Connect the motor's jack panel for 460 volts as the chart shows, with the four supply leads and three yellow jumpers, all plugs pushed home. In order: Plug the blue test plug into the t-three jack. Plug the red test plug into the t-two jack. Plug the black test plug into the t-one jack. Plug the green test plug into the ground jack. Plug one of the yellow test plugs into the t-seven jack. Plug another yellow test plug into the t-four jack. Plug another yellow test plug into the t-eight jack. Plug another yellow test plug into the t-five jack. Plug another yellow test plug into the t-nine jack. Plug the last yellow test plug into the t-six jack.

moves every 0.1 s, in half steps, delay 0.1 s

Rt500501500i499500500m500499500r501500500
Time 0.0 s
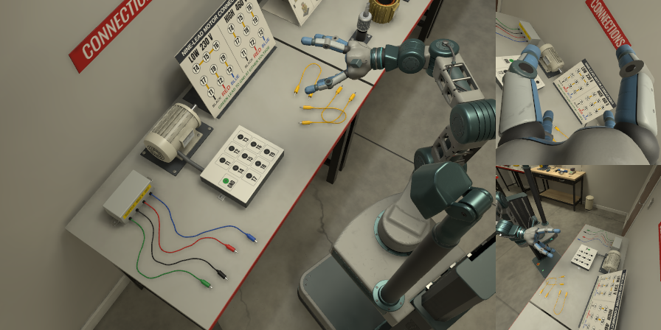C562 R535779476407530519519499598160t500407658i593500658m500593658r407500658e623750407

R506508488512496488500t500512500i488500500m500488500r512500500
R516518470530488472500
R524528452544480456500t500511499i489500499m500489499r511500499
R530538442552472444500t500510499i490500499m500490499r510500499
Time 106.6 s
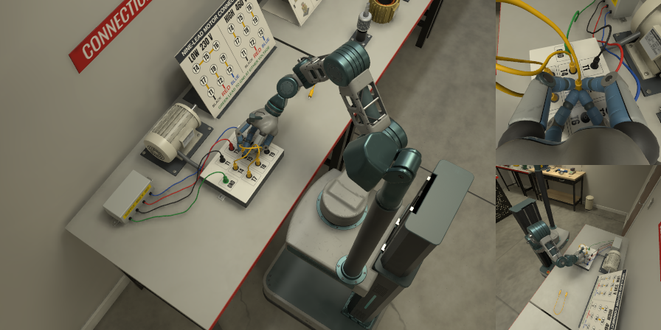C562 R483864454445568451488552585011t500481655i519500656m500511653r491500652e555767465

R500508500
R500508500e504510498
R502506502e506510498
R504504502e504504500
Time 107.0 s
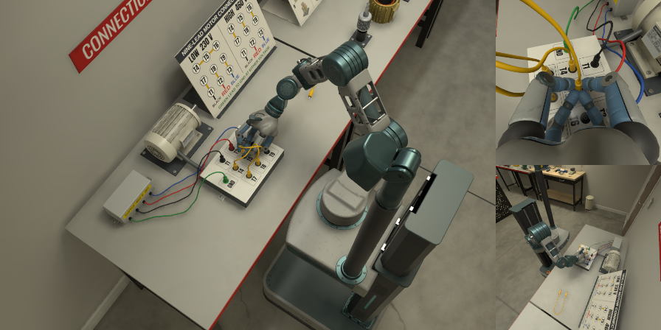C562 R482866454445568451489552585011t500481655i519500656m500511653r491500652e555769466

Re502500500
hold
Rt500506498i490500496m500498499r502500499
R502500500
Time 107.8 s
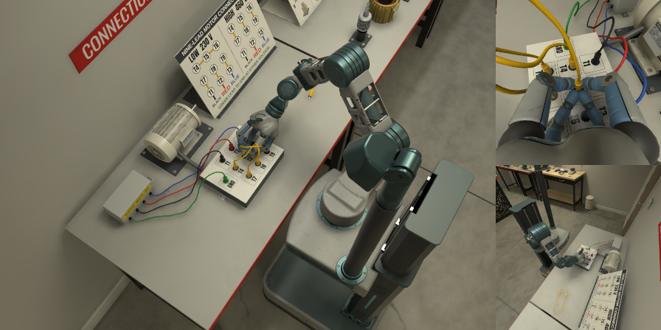C562 R483866455445569452489551585011t500481656i520500656m500512653r491500653e555769465

R498512498514500484500t500514493i478500488m500487492r513500492
R498512498512500486500t500516491i475500485m500483489r516500489
R500512500510500490500t500518490i471500483m500480487r519500487
Rt500520488i468500479m500478484r522500484
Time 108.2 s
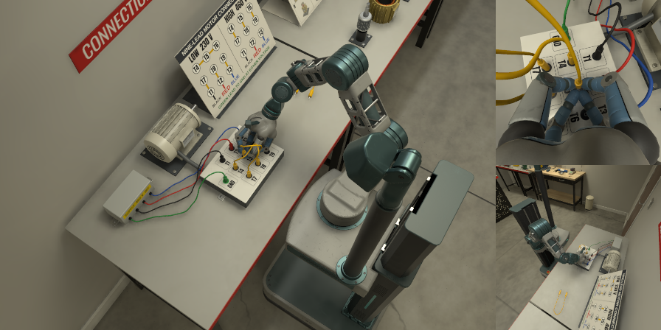C562 R483869455453578459494544590010t500482656i519500656m500510652r492500652e553766461

Rt500522487i466500477m500475482r524500482
hold
hold
R502506500m500476483
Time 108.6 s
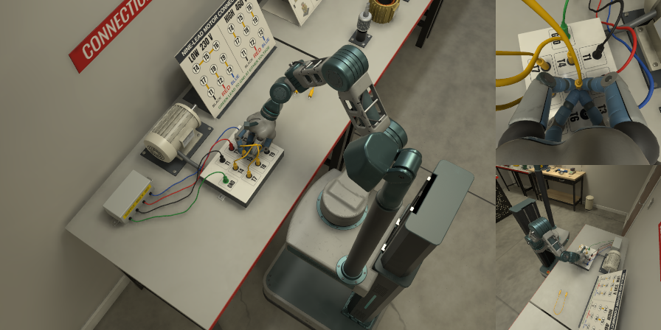C562 R483869455454579460494542591008t500482655i519500656m500510652r493500652e553765460

R502502500500500500500t500516492i474500485m500482488r518500488
R500502500t500506497i491500495m500493496r506500496
R500500500t500499500i501500500m500501500r499500500
R502488502500502498500
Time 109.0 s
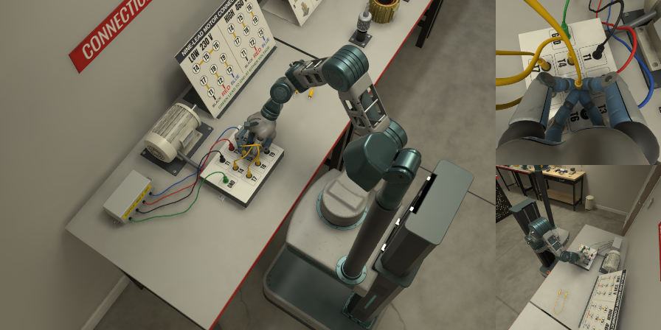C562 R483869455454579460494542591009t500482655i519500656m500510652r492500652e553765460

R502478502500502496500
R500480500
hold
R498498500498500500500i497500499
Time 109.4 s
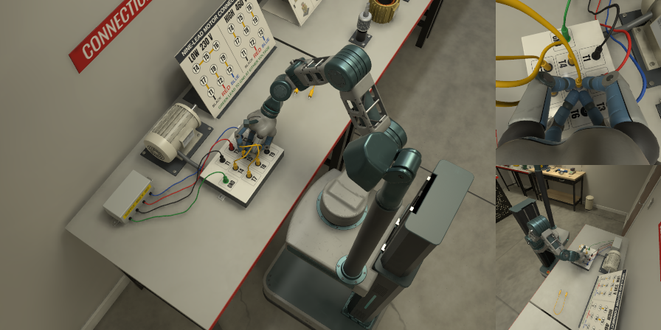C562 R484866455455580461496542591013t500480656i522500656m500513653r490500653e555763458

Rt500501502i502500501m500504504r495500505
R500500500
Rt500502502m500502504r497500504
Rt500504500m500499501
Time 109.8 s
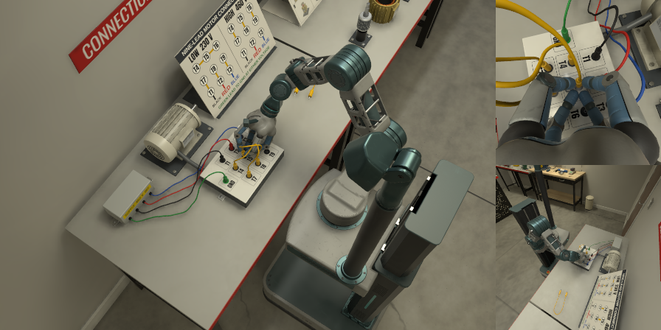C562 R484865455455580460496543590016t500481657i522500657m500515656r487500656e554763459

Rt500504498i494500498m500496498r505500498
Rt500512493i480500490m500482489r518500489
Rt500520487i468500481m500472480r529500479
Ri469500481m500474482r526500481
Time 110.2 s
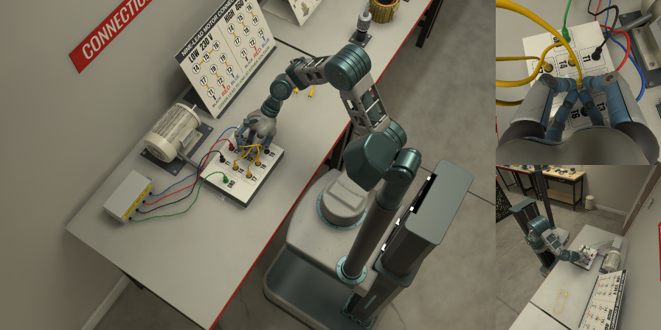C562 R484865455455580460496543590009t500484657i521500657m500512655r490500655e554763459

Rt500513493i478500488m500484490r517500489
R498504500t500507497i486500493m500491495r509500495
R498508500
R498514498t500508496i484500492m500489494r511500494
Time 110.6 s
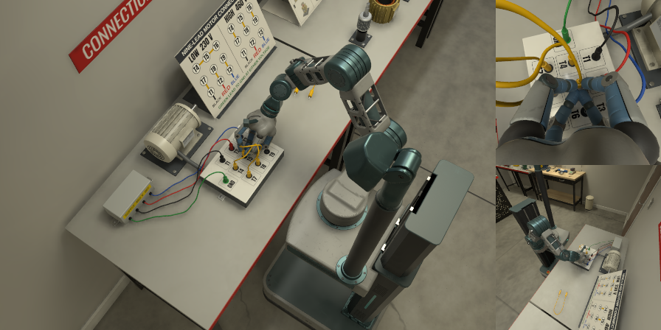C562 R484866455455580460495543590006t500485655i520500656m500510654r492500654e554763459

R498518498t500511494i480500489m500485491r515500490
R496520498t500514493i477500487m500482489r518500488
R496522496t500515491i474500485m500479486r521500485
R494520494t500517490i471500482m500476483r524500482
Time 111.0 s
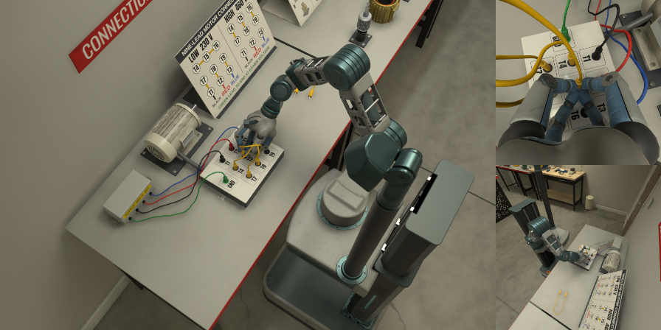C562 R483867455454579460495543590006t500486655i520500656m500510654r492500654e554764460

R494520494t500519489i468500480m500474481r526500480
hold
Rm500474481
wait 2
R498516496
R500514496
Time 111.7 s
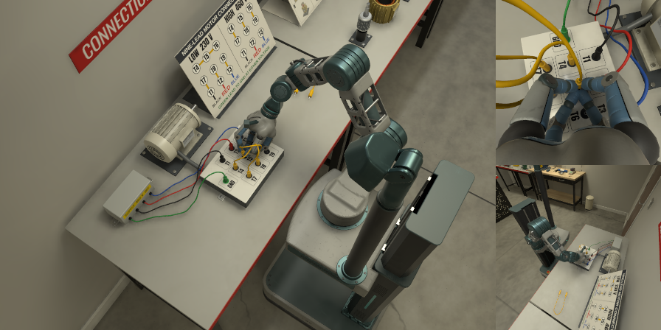C562 R483867455454579460495543590005t500486654i519500655m500510654r493500653e553764460

R500516496
R500520496
hold
R500520498
hold
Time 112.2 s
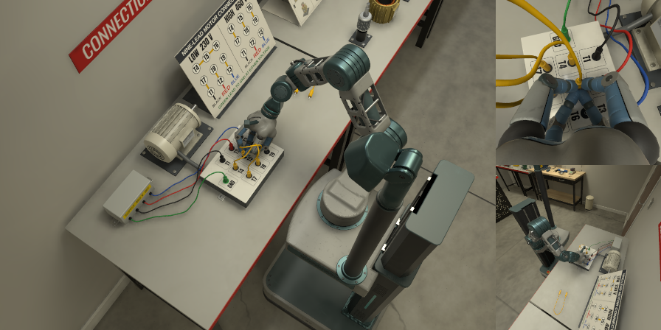C562 R483867455454579460495543590005t500486654i519500655m500510654r493500653e554764460

hold
R500510498502500498500t500517490i474500483m500477483r523500483
R500502500500500500500t500514492i477500486m500480486r520500486
R500502500t500509495i483500491m500487491r512500491
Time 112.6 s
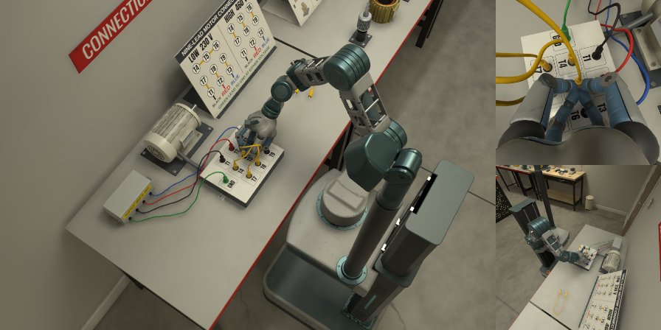C562 R484867455454579460495543590005t500486655i517500655m500510654r493500654e554764460

Rt500499500i496500499m500501500r497500500
Rt500492502i505500502m500512503r486500503
Rt500491503i506500503m500512504r486500504
R498502496t500492503i506500503
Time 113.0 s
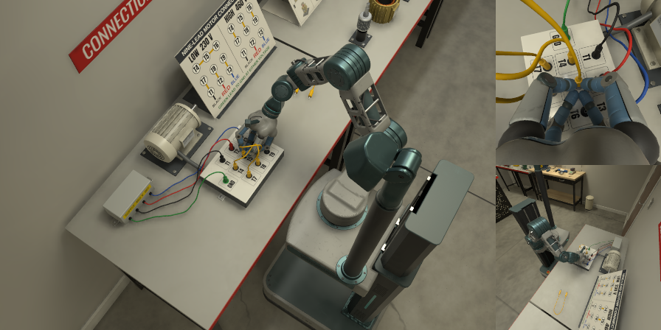C562 R484867455453579460495543590015t500482655i519500656m500516655r486500655e554764460

Rt500491502i508500502m500509502r491500502
R496500496498500500500t500495501i507500501m500510502r490500502
R494496496496500502500t500498500i503500500m500511502r489500502
Rt500501499i500500499m500510502r490500502
